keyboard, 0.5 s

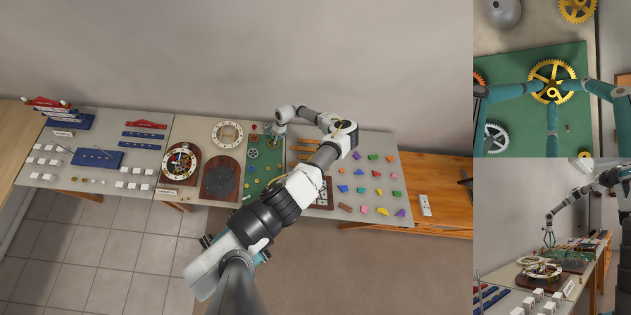R 241 1171 613, 0 100 0, 71 -1 -70, 28, tips 0 -21 199, 17 10 199, -18 10 199. Base. Head -39 67. Camera 1228, 0 92 39, 100 0 0

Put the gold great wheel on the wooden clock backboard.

> f8 x4 thumb 0 3 0 index -3 -2 0 middle 3 -2 0
